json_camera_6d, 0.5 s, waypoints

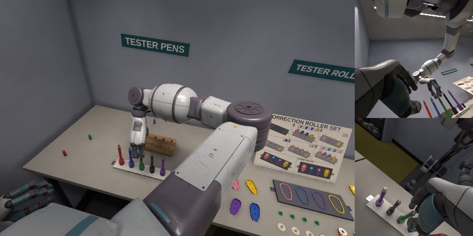R -167 150 795, -9 73 68, -13 67 -73, 22, tips 21 37 153, 33 79 155, 9 79 155. L -470 280 617, 71 -12 69, -28 86 43, 30, tips 22 -33 154, 30 -83 155, 6 -84 154. Base. Camera 1598, 8 -80 -60
{"right": {"position": [-0.167, 0.150, 0.795], "rotation": [0.988, 0.150, -0.034, -0.127, 0.670, -0.731], "gripper": 0.022, "thumb": [0.021, 0.037, 0.153], "index": [0.033, 0.079, 0.155], "middle": [0.009, 0.079, 0.155]}, "left": {"position": [-0.470, 0.280, 0.617], "rotation": [0.647, 0.498, -0.577, -0.278, 0.859, 0.430], "gripper": 0.030, "thumb": [0.022, -0.033, 0.154], "index": [0.030, -0.083, 0.155], "middle": [0.006, -0.084, 0.154]}, "base": [0.000, 0.000, 0.000]}

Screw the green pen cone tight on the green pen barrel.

{"right": {"position": [-0.169, 0.154, 0.797], "rotation": [0.845, -0.264, 0.465, 0.517, 0.625, -0.585], "gripper": 0.008, "thumb": [0.022, 0.044, 0.154], "index": [0.033, 0.071, 0.155], "middle": [0.009, 0.071, 0.155]}, "left": {"position": [-0.470, 0.280, 0.616], "rotation": [0.646, 0.498, -0.578, -0.278, 0.859, 0.430], "gripper": 0.030, "thumb": [0.022, -0.033, 0.154], "index": [0.030, -0.083, 0.154], "middle": [0.006, -0.083, 0.154]}, "base": [0.000, 0.000, 0.000]}
